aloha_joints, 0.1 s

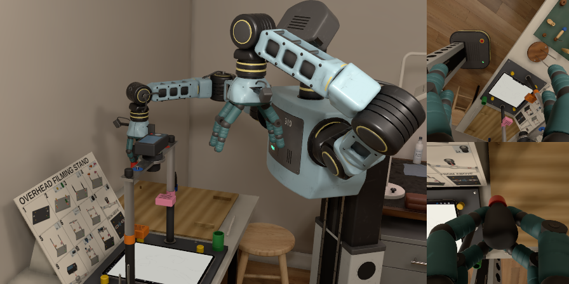R joints 94 85 -94 101 -90 89 -41, 423 -453 250, 0 -1 -100, -54 -84 0, 11, tips 19 -13 129, 19 14 130, -19 4 127, -19 -5 127. L joints 153 61 -108 116 -45 110 59, 312 234 513, 0 0 -100, 100 0 0, 112, tips 19 66 131, 19 -66 131, -19 -66 131, -19 66 131. Torso joints 744. Base. Camera 683 1182 820, -29 -91 -29, -96 29 4
[2.675, 1.063, -1.885, 2.029, -0.793, 1.926, 1.026, 1.00, 0.019, 0.066, 0.131, 0.019, -0.066, 0.131, -0.019, -0.066, 0.131, -0.019, 0.066, 0.131, 1.634, 1.491, -1.642, 1.768, -1.575, 1.561, -0.720, 0.09, 0.019, -0.013, 0.129, 0.019, 0.014, 0.130, -0.019, 0.004, 0.127, -0.019, -0.005, 0.127, 0.744, 0.000, 0.000, 0.000]

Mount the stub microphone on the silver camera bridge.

[2.673, 1.069, -1.887, 2.037, -0.797, 1.921, 1.027, 1.00, 0.019, 0.066, 0.131, 0.019, -0.066, 0.131, -0.019, -0.066, 0.131, -0.019, 0.066, 0.131, 1.729, 1.436, -1.581, 1.876, -1.505, 1.704, -1.050, 0.00, 0.019, 0.013, 0.115, 0.019, -0.028, 0.100, -0.019, -0.025, 0.103, -0.019, 0.025, 0.104, 0.747, 0.000, 0.000, 0.000]
